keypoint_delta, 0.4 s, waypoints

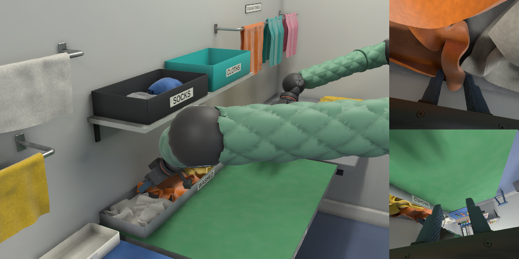R 302 520 1387, -36 71 -60, 80 -9 -59, 40. L -170 639 1197, -62 71 34, -48 1 -88, 34. Base. Camera 684, 0 34 94, 100 1 0

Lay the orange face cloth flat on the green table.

R500500500 L500499500506501510494501489 B500500500
